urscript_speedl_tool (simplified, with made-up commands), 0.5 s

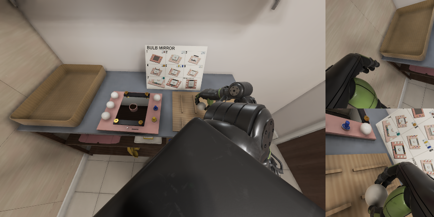R 228 508 376, 0 100 0, -65 0 76, 41, tips 15 18 124, 24 74 125, 6 74 125, -10 42 56, -22 42 51. L -489 171 41, 0 100 0, 70 0 -72, 96, tips 15 12 123, 21 -106 124, 4 -106 125, -13 -107 122, -28 -104 102. Base. Head -44 55. Camera 621, 0 82 57, 100 0 0

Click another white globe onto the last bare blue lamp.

right: speedl(in_tool([0.151, 0.183, 0.014, 0.00, 0.00, 0.00]), a=5)
right: rq_move(187)
right: set_thumb([0.000, 0.000, 0.000])
right: set_index([0.000, 0.000, 0.000])
right: set_middle([0.000, 0.000, 0.000])
right: set_ring([0.000, 0.000, 0.000])
right: set_little([0.000, 0.000, 0.000])
left: speedl(in_tool([0.000, -0.001, 0.001, 0.00, 0.00, 0.00]), a=5)
left: rq_move(0)
left: set_thumb([0.000, 0.000, 0.000])
left: set_index([0.000, 0.000, 0.000])
left: set_middle([0.000, 0.000, 0.000])
left: set_ring([0.000, 0.000, 0.000])
left: set_little([0.000, 0.000, 0.000])
set_base([0.000, 0.000, 0.000])
set_head([0.00, 0.00])
